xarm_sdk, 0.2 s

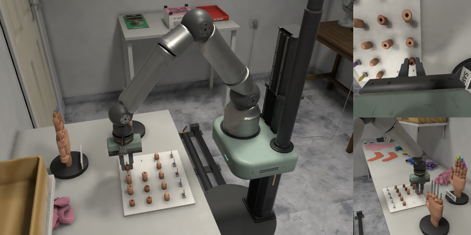R 526 130 41, 0 0 -100, 100 -4 0, 17. Camera 561 989 841, -20 -79 -58, -97 24 0
arm.set_servo_cartesian([525.8, 129.7, 40.8, 180.0, -0.3, 87.9])
arm.set_gripper_position(129)

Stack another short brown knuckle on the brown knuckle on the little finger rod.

arm.set_servo_cartesian([524.4, 117.6, 81.9, 179.9, -0.3, 87.9])
arm.set_gripper_position(0)
